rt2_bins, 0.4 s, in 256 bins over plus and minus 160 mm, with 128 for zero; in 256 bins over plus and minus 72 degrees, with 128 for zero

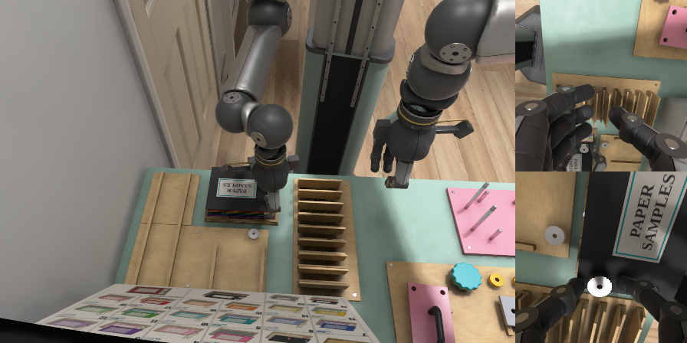R 368 -101 64, 0 0 -100, -90 -44 0, 32, tips 0 -26 145, 23 102 129, 0 23 146, -23 97 134. L 353 119 217, 1 0 -100, 98 20 1, 15, tips 0 17 145, 23 -16 147, 0 -15 147, -23 -16 147. Base. Camera 793 0 783, -55 -17 -82, -26 96 -2

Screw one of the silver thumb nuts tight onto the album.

0 128 128 128 128 128 137 189 128 128 128 128 128 128 128 128 128 128 128 128 128 128 128 128 128 128 225 128 128 128 128 128 128 128 128 128 128 128 128 128 128 128
